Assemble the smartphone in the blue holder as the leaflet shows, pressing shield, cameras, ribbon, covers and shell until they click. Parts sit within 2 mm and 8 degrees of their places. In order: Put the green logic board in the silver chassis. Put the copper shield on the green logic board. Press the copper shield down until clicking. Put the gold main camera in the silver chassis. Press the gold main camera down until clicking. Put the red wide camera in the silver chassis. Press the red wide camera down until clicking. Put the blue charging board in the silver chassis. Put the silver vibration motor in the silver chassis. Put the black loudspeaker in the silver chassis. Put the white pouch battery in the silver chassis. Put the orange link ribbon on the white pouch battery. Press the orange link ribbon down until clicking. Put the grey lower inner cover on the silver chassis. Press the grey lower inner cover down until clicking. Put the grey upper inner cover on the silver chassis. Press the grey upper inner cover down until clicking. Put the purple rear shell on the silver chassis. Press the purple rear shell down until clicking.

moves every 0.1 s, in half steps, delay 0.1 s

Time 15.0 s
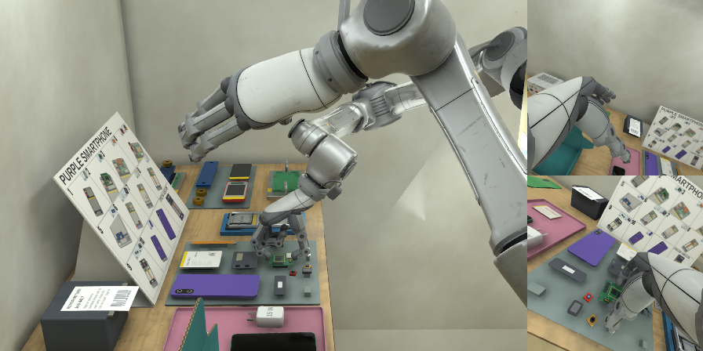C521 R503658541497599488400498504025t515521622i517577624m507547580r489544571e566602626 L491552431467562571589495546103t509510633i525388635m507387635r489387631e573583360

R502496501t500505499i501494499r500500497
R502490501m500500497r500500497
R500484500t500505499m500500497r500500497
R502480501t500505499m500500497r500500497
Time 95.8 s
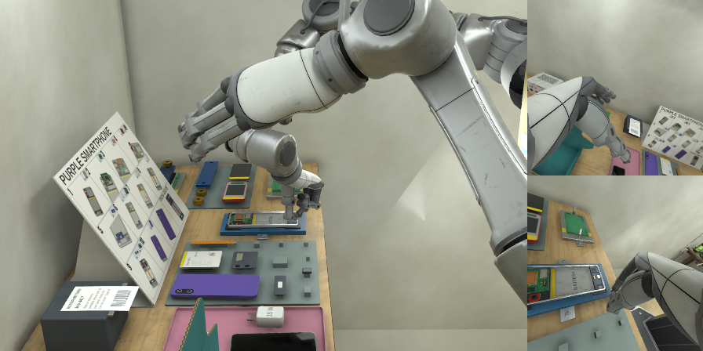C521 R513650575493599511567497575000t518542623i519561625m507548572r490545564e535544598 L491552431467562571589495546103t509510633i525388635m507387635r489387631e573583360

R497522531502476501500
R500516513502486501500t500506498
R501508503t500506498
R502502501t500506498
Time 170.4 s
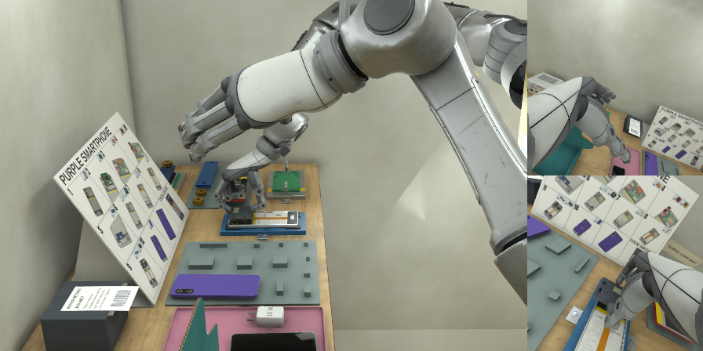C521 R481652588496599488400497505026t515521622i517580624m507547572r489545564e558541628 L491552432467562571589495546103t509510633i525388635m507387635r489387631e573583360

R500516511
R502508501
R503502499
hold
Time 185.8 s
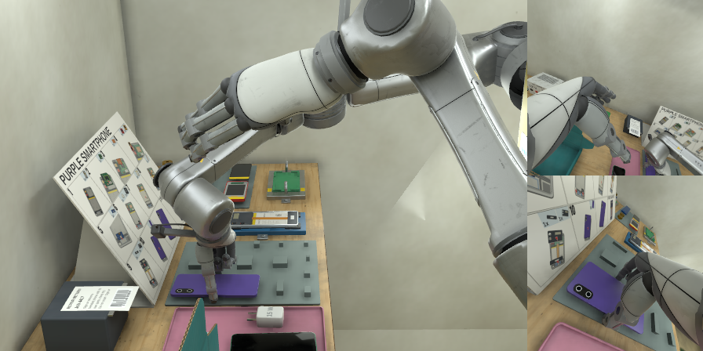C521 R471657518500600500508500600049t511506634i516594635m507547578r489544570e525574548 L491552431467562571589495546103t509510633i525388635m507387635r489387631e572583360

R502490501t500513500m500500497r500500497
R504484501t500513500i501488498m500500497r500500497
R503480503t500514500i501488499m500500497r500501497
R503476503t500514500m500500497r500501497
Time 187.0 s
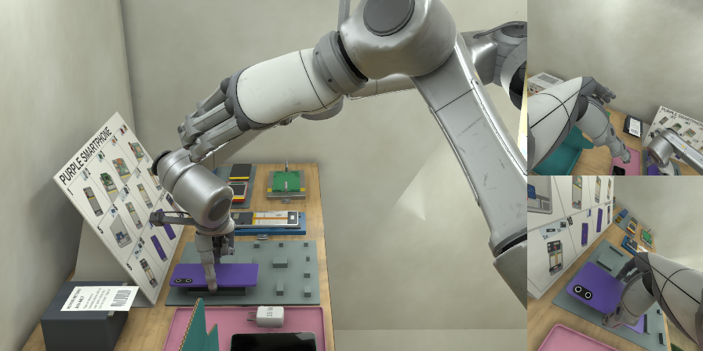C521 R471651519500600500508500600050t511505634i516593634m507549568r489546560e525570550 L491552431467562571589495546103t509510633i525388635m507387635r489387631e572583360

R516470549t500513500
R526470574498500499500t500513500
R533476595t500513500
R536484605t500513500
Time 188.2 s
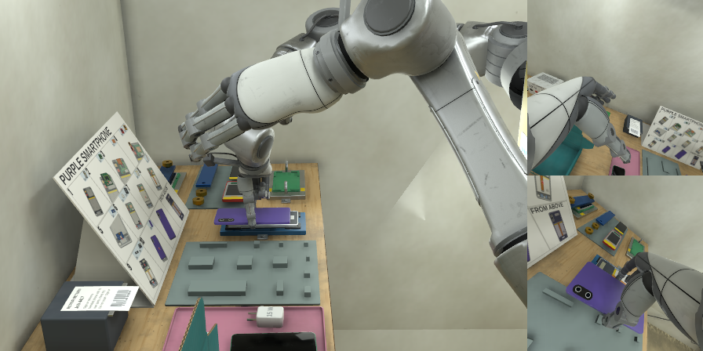C521 R489646574500600498507502600050t511505634i516593634m507549568r489546560e536556604 L491552431467562571589495546103t509510633i525388635m507387635r489387631e573583360

R528528574t501513500
R520530555500500500500t501513500
R510524529t501513500
R506518513t501513500
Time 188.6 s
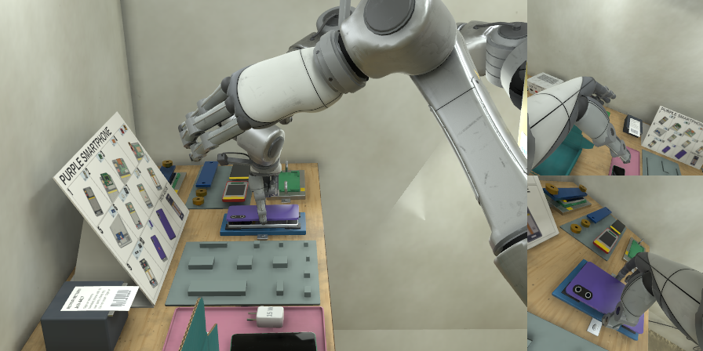C521 R494652589500600498506502600050t511505634i516593634m507549568r489546560e544557615 L491552432467562571589495546103t509510633i525388635m507387635r489387631e573583360

R501508503500500500500t501513500
Rt501513500
Rt501513500
Rt501513500
Rt501513500
Rt501513500
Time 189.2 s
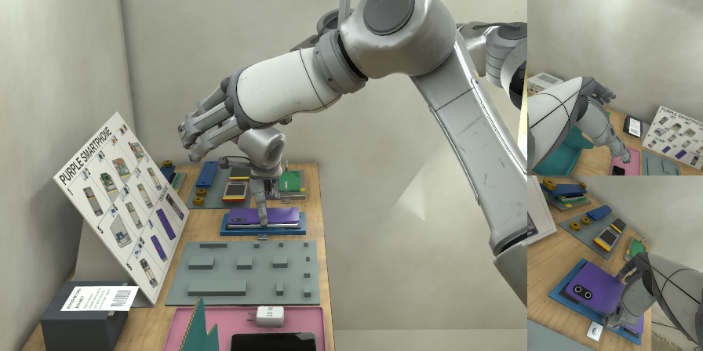C521 R494654589501600498506502600050t511505634i516593634m507549568r489546560e544558616 L491552432467562571589495546103t509510633i525388635m507387635r489387631e573583360

Rt501513500
Rt501513500
Rt501513500
Rt501513500
Rt501513500
Rt501513500
R503498499t501513500
Rt501513500
R503498499t501513500
Rt501513500
Rt501513500
Rt501513500
hold
R499500502499500502500
R499502502
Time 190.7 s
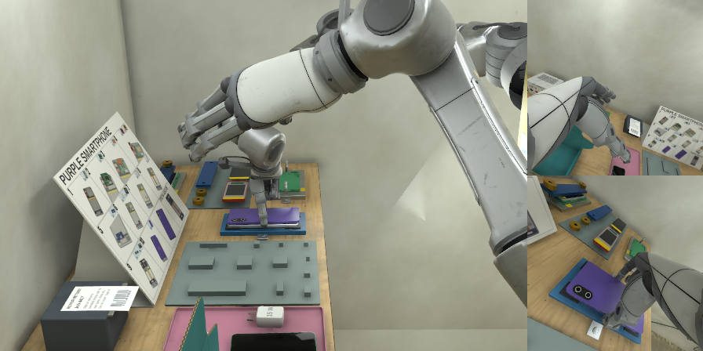C521 R494654589500600497506503600050t511505634i516593634m507549568r489546560e544558616 L491552432467562571589495546103t509510633i525388635m507387635r489387631e573583360

hold
R502502501
R502502501
R502504501
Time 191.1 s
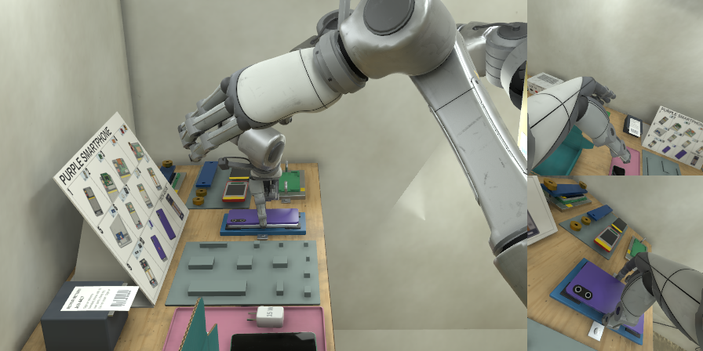C521 R494655589500600497506503600050t511505634i516593634m507549568r489546560e544558616 L491552432467562571589495546103t509510633i525388635m507387635r489387631e573583360

hold
R502502501
hold
hold
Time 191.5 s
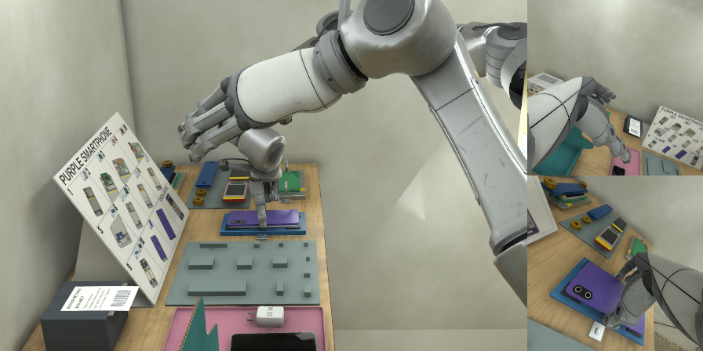C521 R494655589500600497506503600050t511505634i516594634m507549568r489546560e544559616 L491552431467562571589495546103t509510633i525388635m507387635r489387631e573583360

Rt500510500i500491500
Rt500503500i500497500
Rt500499500i500500501
Ri500501501
Ri500501501
Rt500499500i500501501
Rt499498500i500503501
hold
R504502501
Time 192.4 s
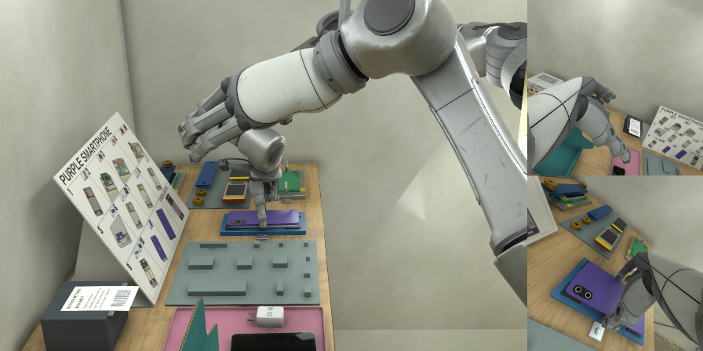C521 R494655589500600498506502600054t511503634i516596635m507549568r489546560e544559616 L491552431467562571589495546103t509510633i525388635m507387635r489387631e573583360

Rt500501500i501502500
Ri500502500m500499502r500499502
R502496501i500502500
R502490494t500501500
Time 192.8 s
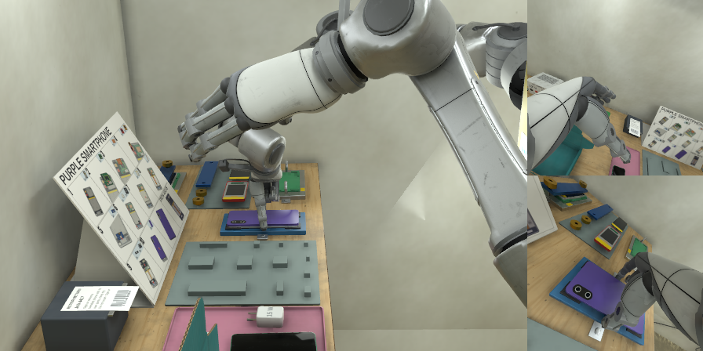C521 R494655589500600498506502600055t511502634i516598636m507549568r489546561e544559616 L491552432467562571589495546103t509510633i525388635m507387635r489387631e573583360

R502474467497500501500
R502460439496500500500m500500504r500499503
R502466439i500496500m500499505r500499504
R502480449i500486502
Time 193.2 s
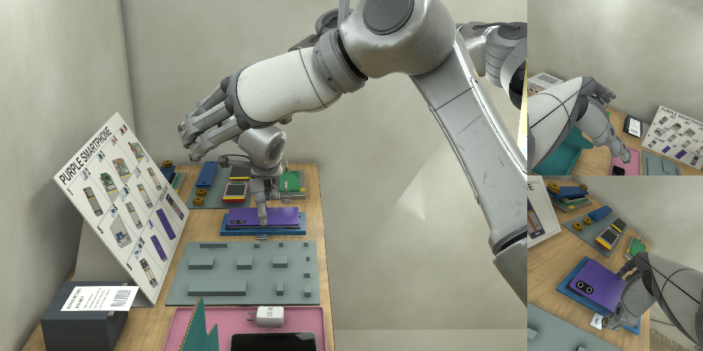C521 R494651584499600496506504600061t511503634i516611633m507548570r489545563e543557614 L491552432467562571589495546103t509510633i525388635m507387635r489387631e572583360

R502494467496500499500i500476504
Ri500469506
Ri500462507
R503506486496498500500i500458507
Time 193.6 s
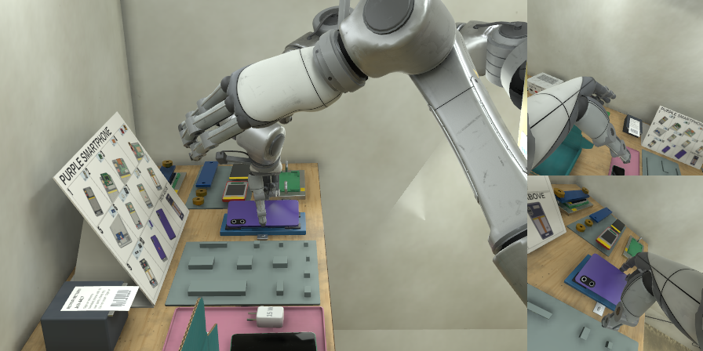C521 R494648579500600497506503600065t511503634i517622629m507547574r489544566e541556611 L491552432467562571589495546103t509510633i525388635m507387635r489387631e572583360

Ri501453506
Ri502449505
Ri502447504
Ri502447503
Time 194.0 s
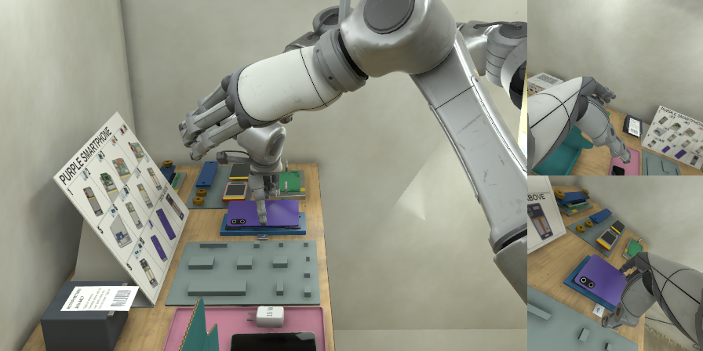C521 R494648579500600498506502600064t511503634i516620630m507547574r489544566e541556611 L491552432467562571589495546103t509510633i525388635m507387635r489387631e572583360

hold
hold
hold
hold
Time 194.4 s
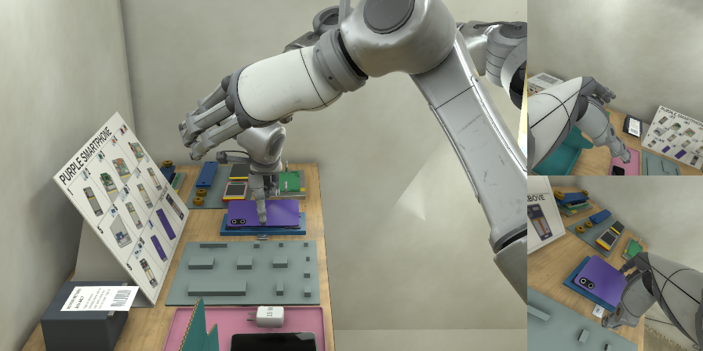C521 R494648580500600498506502600063t511503634i515618630m507547574r489544566e541556611 L491552432467562571589495546103t509510633i525388635m507387635r489387631e572583360

hold
hold
hold
hold
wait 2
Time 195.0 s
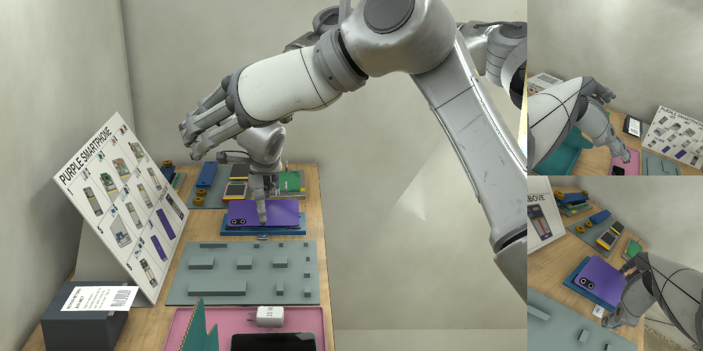C521 R494647580500600498506502600063t511503634i515618630m507547574r489544566e541556611 L491552432467562571589495546103t509510633i525388635m507387635r489387631e572583360

hold
hold
hold
hold
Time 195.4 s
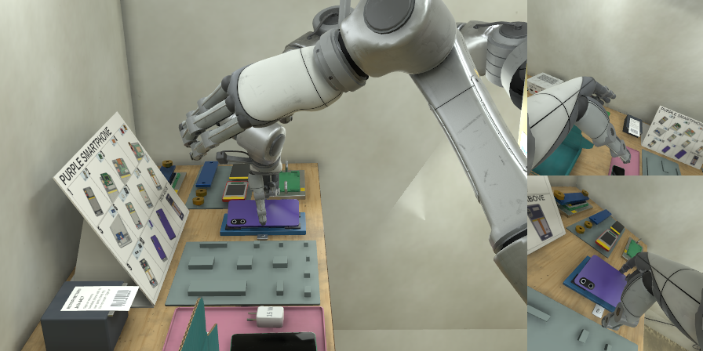C521 R494647580500600498506502600063t511503634i515618630m507547574r489544566e541556611 L491552432467562571589495546103t509510633i525388635m507387635r489387631e572583360

hold
hold
hold
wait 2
Ri504449503
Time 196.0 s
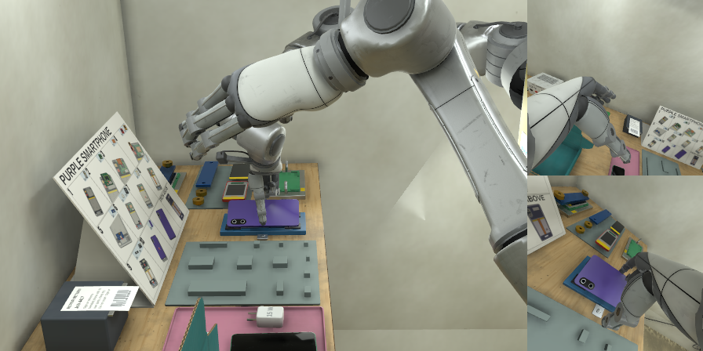C521 R494647580500600498506502600063t511503634i515618630m507547574r489544566e541556611 L491552432467562571589495546103t509510633i525388635m507387635r489387631e572583360

hold
hold
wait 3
Ri502449503
hold
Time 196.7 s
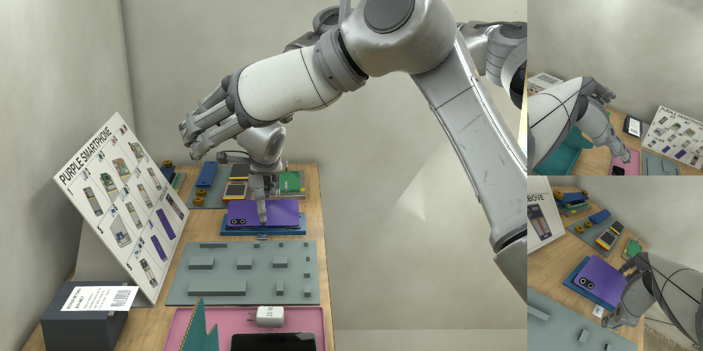C521 R494647580500600498506502600063t511503634i516618630m507547574r489544566e541556611 L491552432467562571589495546103t509510633i525388635m507387635r489387631e572583360

hold
R501508479
hold
hold
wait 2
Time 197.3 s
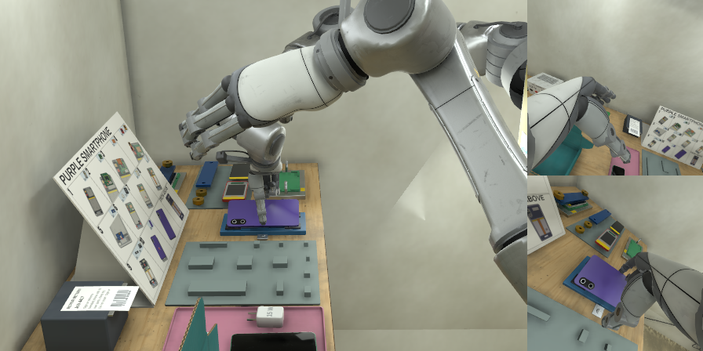C521 R494647580500600498506502600063t511503634i516618630m507547574r489544566e541556611 L491552432467562571589495546103t509510633i525388635m507387635r489387631e572583360

hold
hold
hold
hold
hold
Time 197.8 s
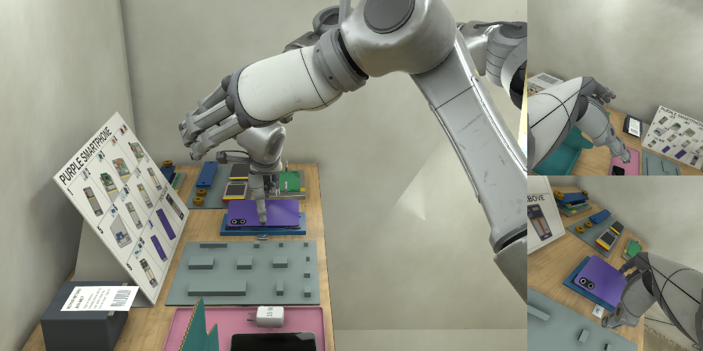C521 R494647580500600498506502600063t511503634i516618630m507547574r489544566e541556611 L491552432467562571589495546103t509510633i525388635m507387635r489387631e572583360

hold
hold
hold
Ri502449503
hold
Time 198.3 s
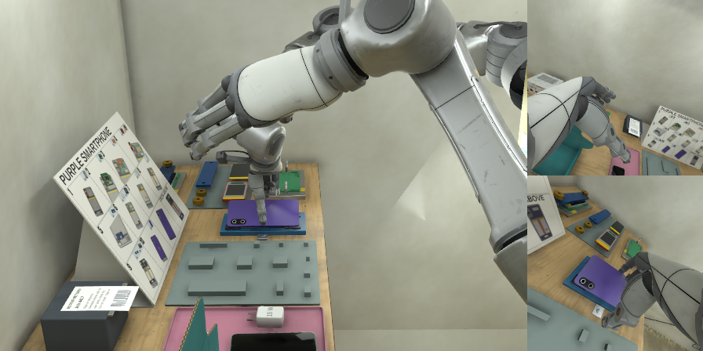C521 R494647580500600498506502600063t511503634i516618630m507547574r489544566e541556611 L491552432467562571589495546103t509510633i525388635m507387635r489387631e572583360

hold
hold
hold
hold
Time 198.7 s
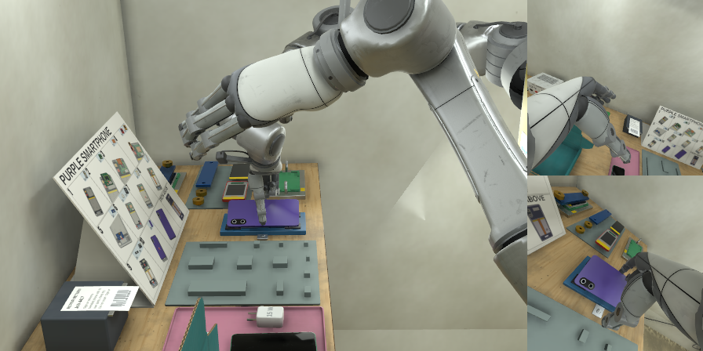C521 R494647580500600498506502600063t511503634i515618630m507547574r489544566e541556611 L491552432467562571589495546103t509510633i525388635m507387635r489387631e572583360

hold
hold
hold
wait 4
Ri504449503
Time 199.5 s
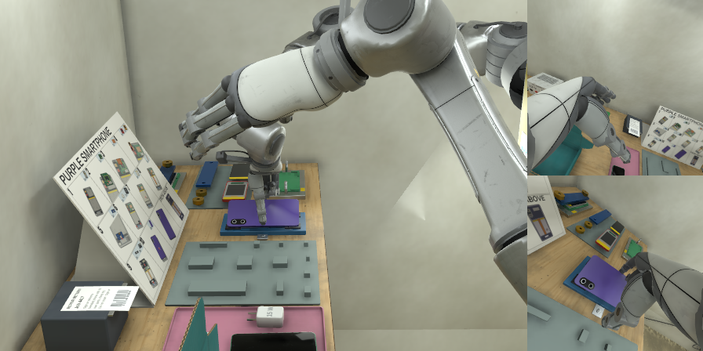C521 R494647580500600498506502600063t511503634i515618630m507547574r489544566e541556611 L491552432467562571589495546103t509510633i525388635m507387635r489387631e572583360

hold
hold
hold
hold
hold
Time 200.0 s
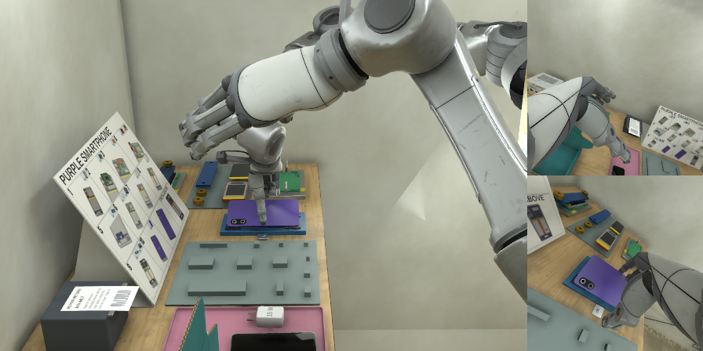C521 R494647580500600498506502600063t511503634i516618630m507547574r489544566e541556611 L491552432467562571589495546103t509510633i525388635m507387635r489387631e572583360

Ri502449503
hold
hold
hold
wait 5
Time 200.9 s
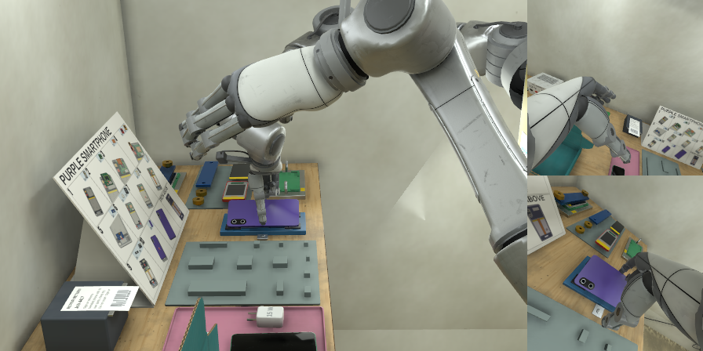C521 R494647580500600498506502600063t511503634i515618630m507547574r489544566e541556611 L491552432467562571589495546103t509510633i525388635m507387635r489387631e572583360

hold
hold
hold
hold
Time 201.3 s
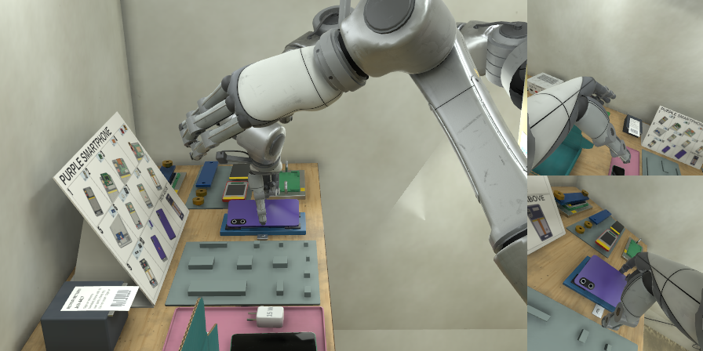C521 R494647580500600498506502600063t511503634i515618630m507547574r489544566e541556611 L491552432467562571589495546103t509510633i525388635m507387635r489387631e572583360

hold
hold
hold
hold
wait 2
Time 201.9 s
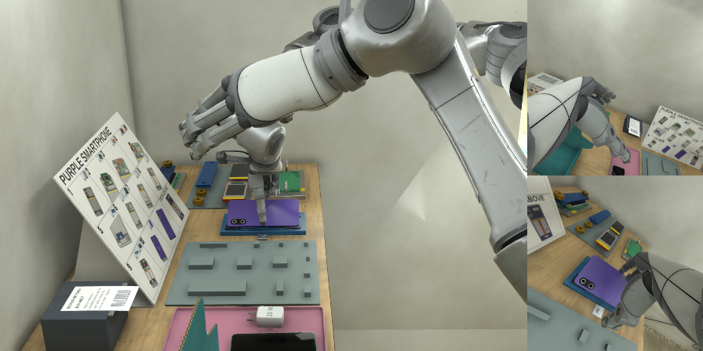C521 R494647580500600498506502600063t511503634i515618630m507547574r489544566e541556611 L491552432467562571589495546103t509510633i525388635m507387635r489387631e572583360

hold
R503512482
hold
R502514484
R503516486i503449503
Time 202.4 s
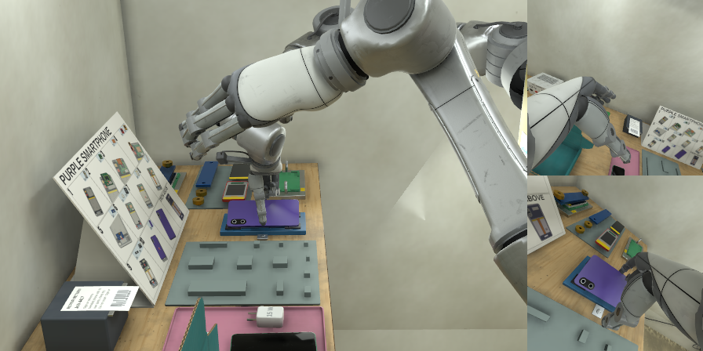C521 R494648580500600498506502600063t511503634i515618630m507547574r489544566e541556611 L491552432467562571589495546103t509510633i525388635m507387635r489387631e572583360

R502518488
R502518488
R502518488i503449503
R502518488
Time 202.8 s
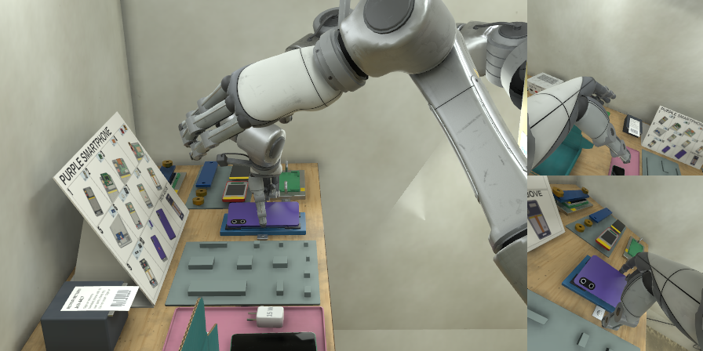C521 R494650581500600498506502600063t511503634i516617630m507547574r489544566e541557612 L491552432467562571589495546103t509510633i525388635m507387635r489387631e572583360

R502516488
R502516488
R500514487
R501512485
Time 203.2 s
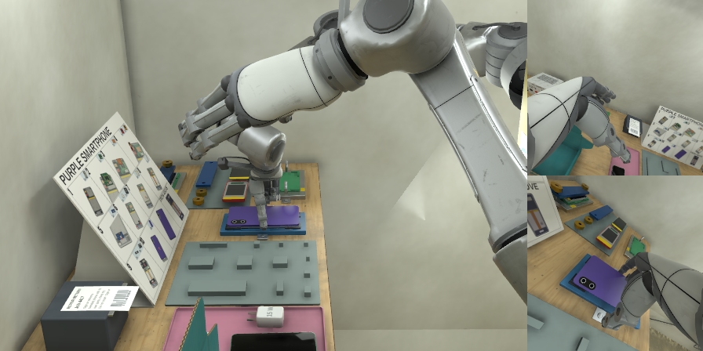C521 R494653583500600497506503600062t511503634i516615631m507547574r489544566e542559613 L491552432467562571589495546103t509510633i525388635m507387635r489387631e572583360

R502510484
R502510484
R500508483
R501506481
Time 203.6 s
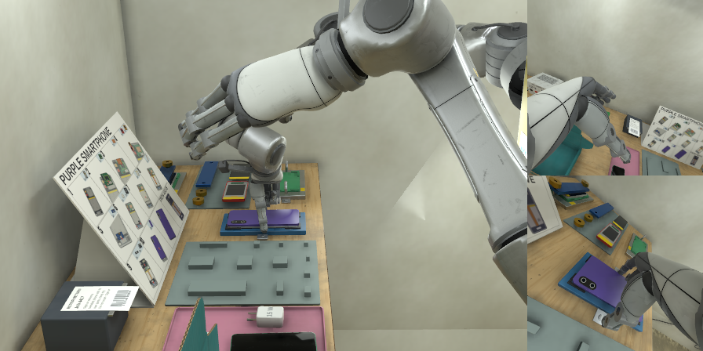C521 R494655584500600496506504600060t511503634i516612632m507547574r489544566e542560613 L491552432467562571589495546103t509510633i525388635m507387635r489387631e573583360

R501508481
R501508481
R501508481
R501508481
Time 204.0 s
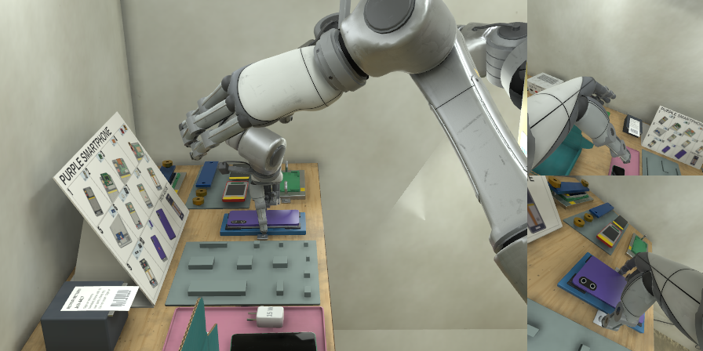C521 R494656584500600497506503600059t511503634i516610633m507547574r489544566e542560613 L491552432467562571589495546103t509510633i525388635m507387635r489387631e573583360

R501508479
Rt500497500i503460501m500500501r500500501
R503508482t499494500i502463503m500500503r500499503
R501506485t499492500i502467505m500500504r500499504
R502506490i501469505m500500504
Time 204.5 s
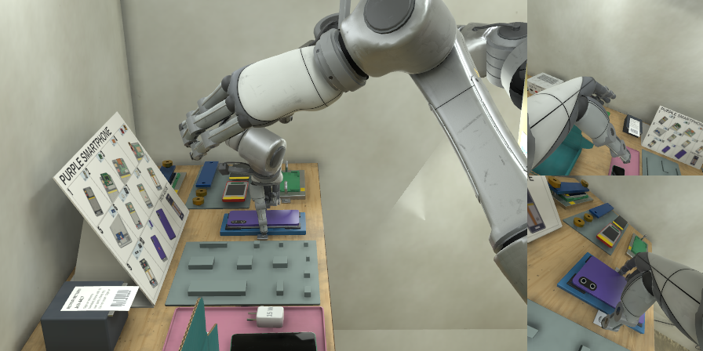C521 R494656585500600497506503600062t510500634i516609633m507547576r489544567e542560613 L491552432467562571589495546103t509510633i525388635m507387635r489387631e572583360

R502506494i501471505r500500502
R503506497
R503506499i502473504m500500501r500500501
R503506499
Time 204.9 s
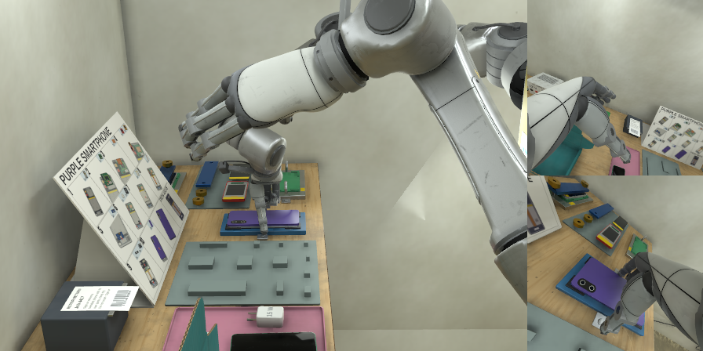C521 R494655586500600497506503600066t509494634i515607636m507547579r489543570e543560614 L491552432467562571589495546103t509510633i525388635m507387635r489387631e573583360

R503506497
R502504494i502479502
R501498492i502481502
R501490492i502483501
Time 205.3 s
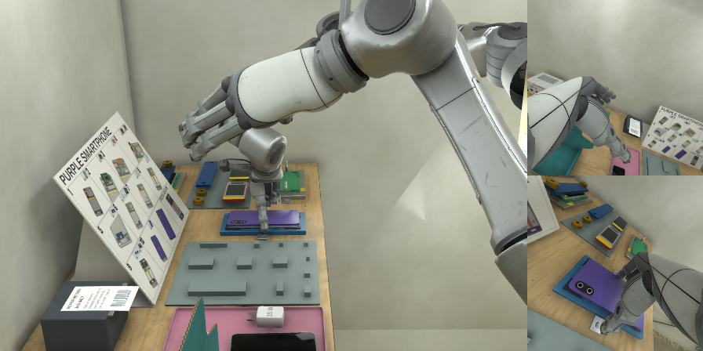C521 R494655587500600497506503600064t509494634i516602637m507547580r489543571e543559615 L491552432467562571589495546103t509510633i525388635m507387635r489387631e573583360

R502484490i501485501
R502478490i501486501
R501478492i500488501
Ri500489501
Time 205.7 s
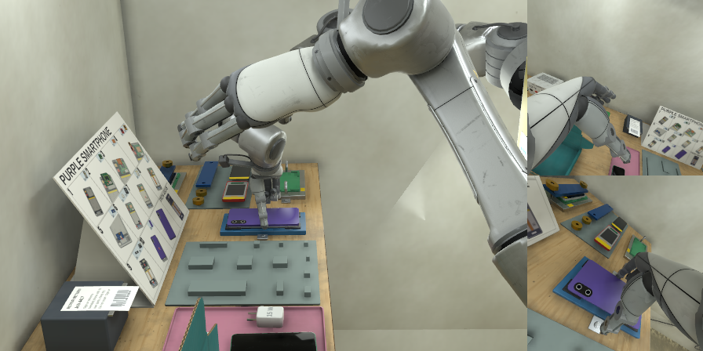C521 R494652587500600495506505600064t509494634i517601637m507547580r489543571e544558616 L491552432467562571589495546103t509510633i525388635m507387635r489387631e572583360

Ri500491501
R502498494i500492501
Ri500493501
Ri500494501
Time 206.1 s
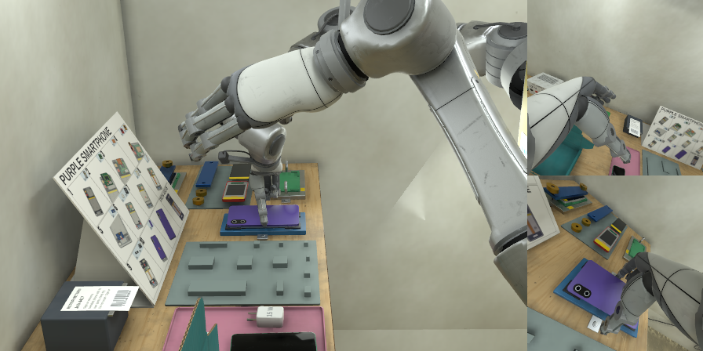C521 R494651587500600495506505600064t509494634i517601637m507547580r489543571e545557616 L491552432467562571589495546103t509510633i525388635m507387635r489387631e573583360

Ri500495501
Ri500496501
Ri500497501
Ri500497501
Ri500498500
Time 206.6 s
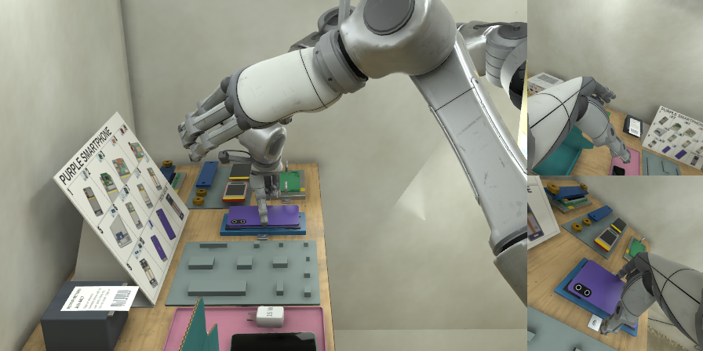C521 R494651586500600495505505600065t509494634i516604637m507547580r489543571e545557616 L491552432467562571589495546103t509510633i525388635m507387635r489387631e573583360

hold
Ri500499500
hold
R501500498i500501499
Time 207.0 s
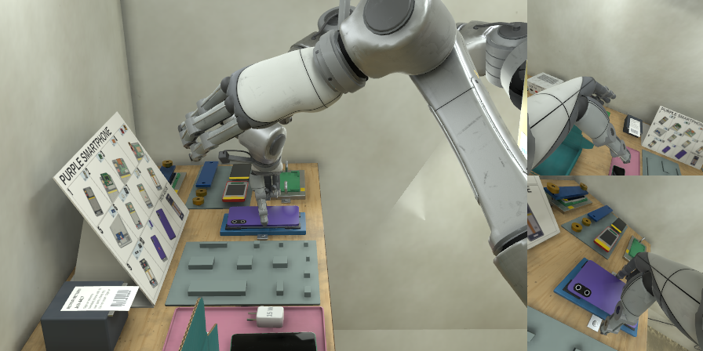C521 R494651586500600495505505600065t509494634i517603637m507547580r489543571e545557616 L491552432467562571589495546103t509510633i525388635m507387635r489387631e573583360

R501504498i500502498
R503508499
R502508501i500502498
R501508503i500503499
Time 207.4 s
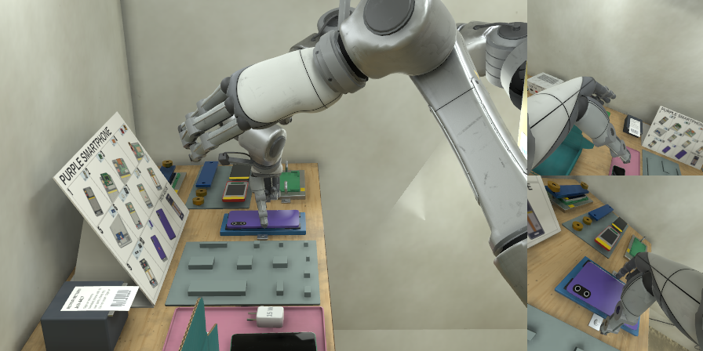C521 R494652586500600495505505600065t509494634i517604635m507547580r489543571e544557616 L491552431467562571589495546103t509510633i525388635m507387635r489387631e573583360

R502508505i500502500
R503508503i500501501
R503506503
R502504501
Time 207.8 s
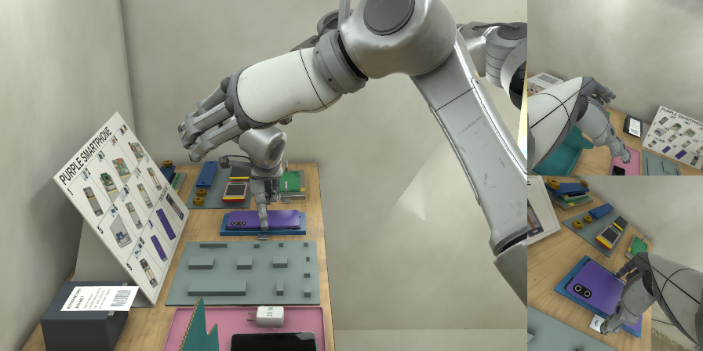C521 R494654586500600495505505600067t509494634i516608635m507547580r489543571e544558616 L491552432467562571589495546103t509510633i525388635m507387635r489387631e573583360

R501502503
R501502503t500497500i500503499
Rt499496500i500505499
R503498503
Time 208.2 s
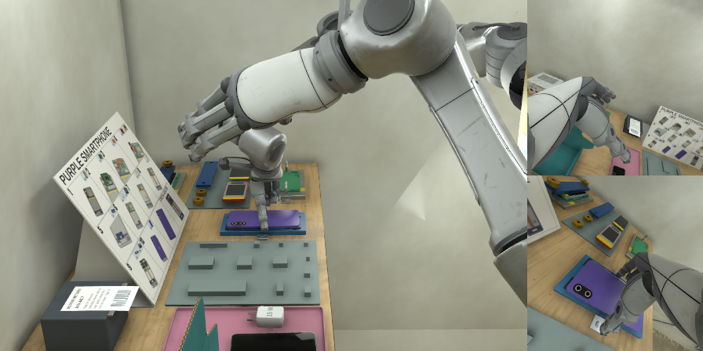C521 R494655587500600495505505600070t509492634i516609635m507547580r489543571e544559616 L491552432467562571589495546103t509510633i525388635m507387635r489387631e573583360

R502498505
R502498507t500499500
R503498510
hold
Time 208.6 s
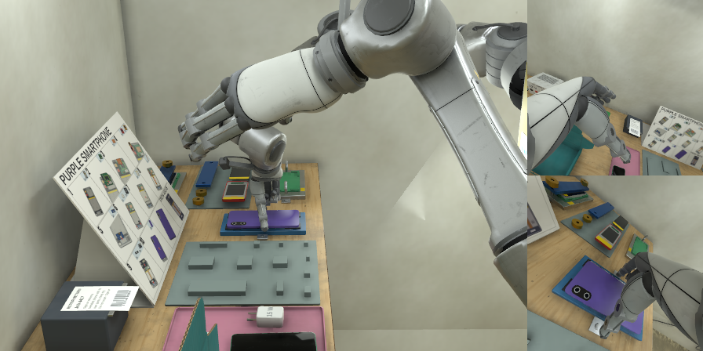C521 R494655588500600495505505600073t509490633i517610635m507547580r489543571e545559616 L491552432467562571589495546103t509510633i525388635m507387635r489387631e573583360

hold
R502500501
hold
hold
hold
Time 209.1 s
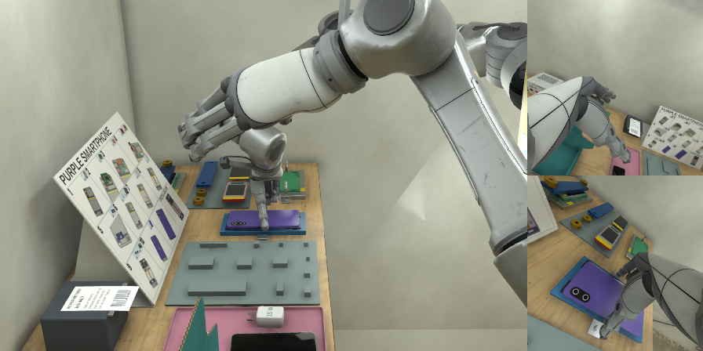C521 R494655589500600495505505600073t509490633i517610635m507547580r489543571e545559617 L491552432467562571589495546103t509510633i525388635m507387635r489387631e573583360

R499498502504500500500
R497500503508500501500
R496500505508500501500
R496500505509500499500
R498500506509500499500
